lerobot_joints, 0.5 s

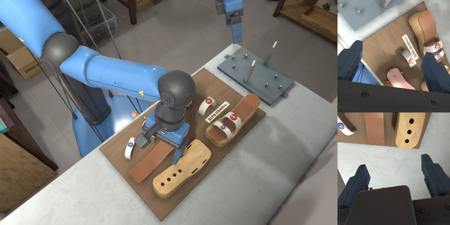R joints -8 25 80 -14 -108 -91, 573 -194 226, -2 -23 -97, 99 9 -5, 85. L joints 7 10 113 0 -104 -148, 533 270 289, 32 4 -95, 60 -78 17, 94. Torso joints 845. Camera 725 -377 809, -30 43 -85, 81 58 1
{"right_j1.pos": -8.3, "right_j2.pos": 25.2, "right_j3.pos": 79.9, "right_j4.pos": -13.7, "right_j5.pos": -108.0, "right_j6.pos": -91.3, "right_grip.pos": 90, "left_j1.pos": 6.8, "left_j2.pos": 9.7, "left_j3.pos": 113.4, "left_j4.pos": -0.1, "left_j5.pos": -104.0, "left_j6.pos": -148.0, "left_grip.pos": 100, "t1.pos": 845.0}

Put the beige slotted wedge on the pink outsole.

{"right_j1.pos": -11.7, "right_j2.pos": 36.8, "right_j3.pos": 56.4, "right_j4.pos": -18.3, "right_j5.pos": -100.7, "right_j6.pos": -69.3, "right_grip.pos": 90, "left_j1.pos": 8.0, "left_j2.pos": 8.8, "left_j3.pos": 114.4, "left_j4.pos": 0.0, "left_j5.pos": -103.2, "left_j6.pos": -148.9, "left_grip.pos": 100, "t1.pos": 845.0}
